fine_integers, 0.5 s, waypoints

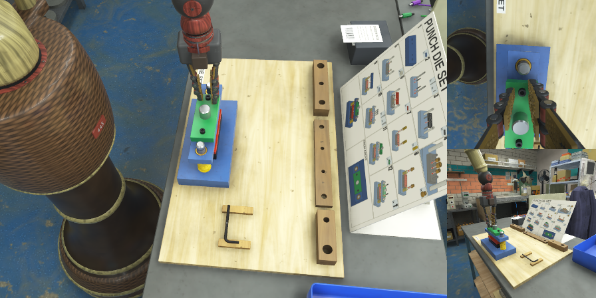R 454 133 1028, 1 0 -100, 96 27 1, 22. Base. Camera 713 -472 1774, -19 51 -84, 96 28 -5
45359,13255,102800,18915,25001,67,2245,0,0,0

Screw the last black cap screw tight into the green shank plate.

44944,12862,108759,18908,25005,68,2248,-12,1,0
